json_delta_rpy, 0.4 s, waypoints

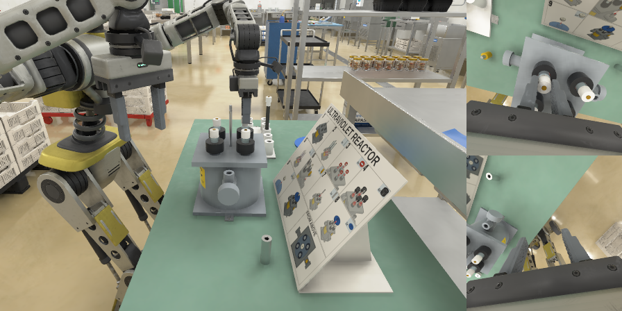R 356 -310 331, 0 0 -100, -43 -90 0, 58. L 444 50 235, 0 0 -100, 35 -94 0, 21. Base. Camera 641 -725 523, -26 85 -45, 96 29 1

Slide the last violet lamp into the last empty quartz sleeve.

{"left": {"position": {"x": 0.0, "y": 0.0, "z": -8.0}, "grip": 0.00}}
